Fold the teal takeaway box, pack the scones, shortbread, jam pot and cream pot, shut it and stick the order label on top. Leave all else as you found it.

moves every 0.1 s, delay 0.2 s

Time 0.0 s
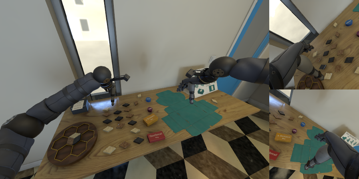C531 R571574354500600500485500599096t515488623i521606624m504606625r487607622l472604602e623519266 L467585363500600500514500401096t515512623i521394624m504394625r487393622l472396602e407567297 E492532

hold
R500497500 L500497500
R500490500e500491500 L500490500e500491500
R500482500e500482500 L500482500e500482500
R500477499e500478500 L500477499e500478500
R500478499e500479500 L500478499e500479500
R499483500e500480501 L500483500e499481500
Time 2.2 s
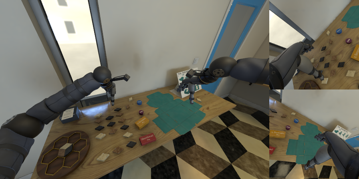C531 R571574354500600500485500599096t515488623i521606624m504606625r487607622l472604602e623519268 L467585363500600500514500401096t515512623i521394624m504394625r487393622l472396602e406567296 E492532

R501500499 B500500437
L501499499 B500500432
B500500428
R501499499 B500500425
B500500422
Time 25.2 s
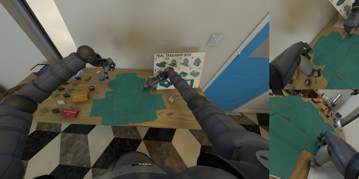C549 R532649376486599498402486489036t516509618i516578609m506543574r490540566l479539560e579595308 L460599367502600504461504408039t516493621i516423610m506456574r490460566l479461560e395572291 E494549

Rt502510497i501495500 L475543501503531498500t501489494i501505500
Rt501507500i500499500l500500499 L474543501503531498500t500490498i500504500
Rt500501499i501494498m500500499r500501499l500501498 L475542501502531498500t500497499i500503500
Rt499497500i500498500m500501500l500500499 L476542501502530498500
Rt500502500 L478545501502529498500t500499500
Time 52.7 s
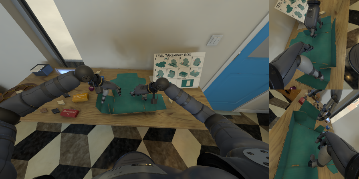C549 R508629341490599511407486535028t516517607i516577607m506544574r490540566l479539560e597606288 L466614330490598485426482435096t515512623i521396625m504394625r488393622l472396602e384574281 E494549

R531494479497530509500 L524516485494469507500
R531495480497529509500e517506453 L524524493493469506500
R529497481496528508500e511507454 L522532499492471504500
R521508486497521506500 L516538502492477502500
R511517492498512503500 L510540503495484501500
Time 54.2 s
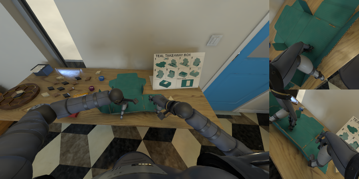C549 R530631327477596516459476588028t516517607i516577607m506544574r490540566l479539560e613611251 L481645324490594467474465410096t516513623i521396625m504400625r488393622l472396602e404589291 E494549

L487511499497526500500m501488501
L488512501496526501500i500499500m501487500
L489512501496522501500i500501500m501487500
L490512500496516502500m501486499
L493512499495509502500m501486499
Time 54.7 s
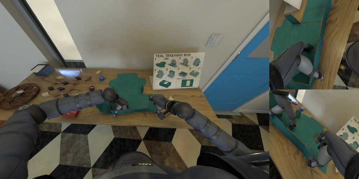C549 R530630327477596516458476588028t516517607i516577607m506544574r490540566l479539560e614611252 L476645326478595479435469431096t515512623i521394624m504398625r488393622l472396602e397585289 E494549

Lm500486499
hold
hold
hold
Lm500491500
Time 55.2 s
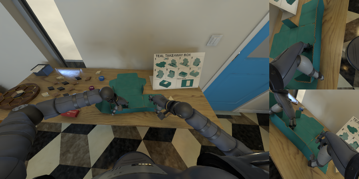C549 R530630327477596516458476588028t516517607i516577607m506544574r490540566l479539560e614611252 L475645327477596482427471438096t515512623i521394624m504392625r488393622l472396602e395584288 E494549

R500502504
R500502505 Lt499499499
Lt500498500m500492500
hold
Lt500497501
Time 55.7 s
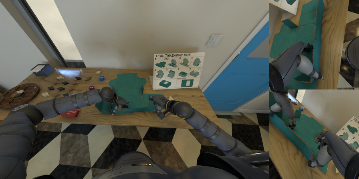C549 R530631328477596516458476588028t516517607i516577607m506544574r490540566l479539560e613611252 L475645327477596482427471438096t514511623i521394624m504392625r488393622l472396602e395584288 E494549

Lt500496501m500492500
hold
Lt500498500m500493500
hold
hold
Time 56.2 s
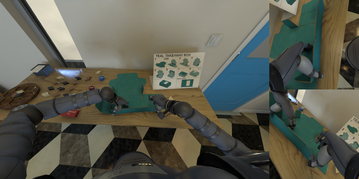C549 R530631328477596516458476588028t516517607i516577607m506544574r490540566l479539560e613611252 L475645327478596482427471438096t516508623i521394624m504392625r488393622l472396602e395584288 E494549

hold
Lm500494500
hold
hold
hold
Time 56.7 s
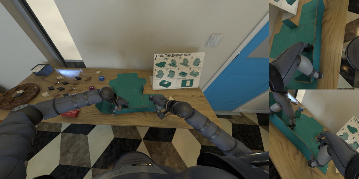C549 R530631328477596516458476588028t516517607i516577607m506544574r490540566l479539560e613611252 L475645327478596482427472438096t516507623i521394624m504392625r488393622l472396602e395584288 E494549

hold
Lm500495500
hold
Lm500495501
hold
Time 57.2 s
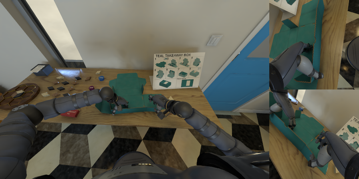C549 R530631328477596516458476588028t516517607i516577607m506544574r490540566l479539560e613611252 L475645327478596482427471438096t516507623i521394624m504392625r488393622l472396602e395584288 E494549

Lm500496501
hold
hold
Lm500496501
L496512498
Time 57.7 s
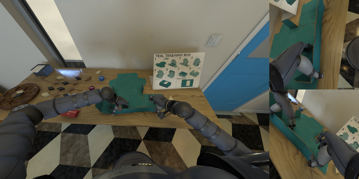C549 R530631328477596516458476588028t516517607i516577607m506544574r490540566l479539560e613611252 L475645327478596482427471438096t516507623i521394624m504393625r488393622l472396602e395584288 E494549

hold
hold
Lm500497501
hold
hold
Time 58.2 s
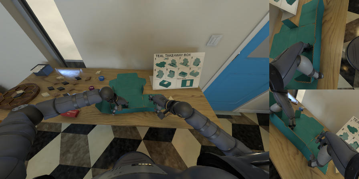C549 R530631328477596516458476588028t516517607i516577607m506544574r490540566l479539560e613611252 L475645327478596482427471438096t516507623i521394624m504393625r488393622l472396602e395584288 E494549

hold
R500516504
R500530507
R499530514500499500500 Lm499498502
R499522522500496499500
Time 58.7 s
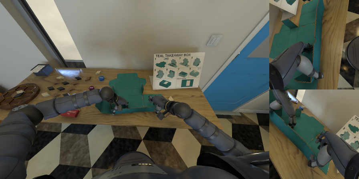C549 R530635328477596515458476588028t516517607i516577607m506544574r490540566l479539560e613611251 L475645327478596482427471438096t516507623i521394624m504393625r488393622l472396602e395584288 E494549

R499512524500489498500
R498503523501482498500
R495499520502479498500t499500500 Lm500498501
R491498518503478497500
R486498516503478497500
